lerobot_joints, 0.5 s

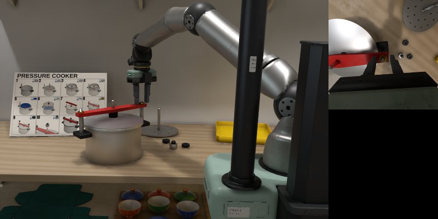R joints -47 52 -15 59 13 70 -7, 562 423 201, 1 0 -100, 64 -77 0, 37. Torso joints 580. Base. Camera -830 323 498, 97 1 -23, 1 -100 2
{"j1.pos": -46.5, "j2.pos": 52.3, "j3.pos": -15.4, "j4.pos": 59.3, "j5.pos": 12.8, "j6.pos": 69.6, "j7.pos": -7.0, "grip.pos": 34, "t1.pos": 579.8, "forward.pos": 0.0, "left.pos": 0.0, "turn_left.pos": 0.0}

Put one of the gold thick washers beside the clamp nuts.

{"j1.pos": -46.5, "j2.pos": 52.4, "j3.pos": -15.4, "j4.pos": 59.4, "j5.pos": 12.8, "j6.pos": 69.4, "j7.pos": -7.0, "grip.pos": 12, "t1.pos": 579.8, "forward.pos": -0.1, "left.pos": 0.0, "turn_left.pos": 0.0}
